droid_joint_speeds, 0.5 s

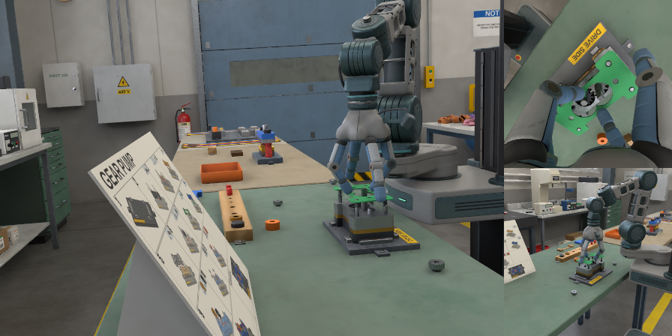R joints -36 -17 -17 139 0 58 53, 330 270 962, 0 0 -100, 100 -1 0, 36, tips 0 -20 157, 97 0 156, 0 35 157, -109 0 150. Torso joints 570. Base. Camera 656 1271 1177, -9 -98 -16, -99 10 -6

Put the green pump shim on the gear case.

[0.00, 0.00, 0.05, 0.05, 0.00, -0.10, 0.00, 0.87, 0.000, 0.000, 0.000, 0.000, 0.000, 0.000, 0.000, 0.000, 0.000, 0.000, 0.000, 0.000, 0.000, 0.000, 0.000, 0.000]
